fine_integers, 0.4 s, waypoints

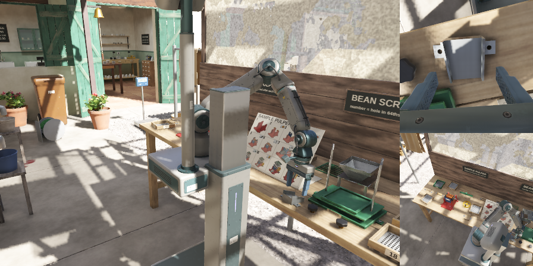R -317 -249 56, 1 7 -100, 99 -14 1, 80. Base. Camera -954 702 652, 78 -54 -31, -57 -82 0
-31655,-24898,5597,-23370,-20354,-855,7964,0,0,0

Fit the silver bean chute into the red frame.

-31727,-24935,1965,-23374,-20355,-824,7964,5,0,-1
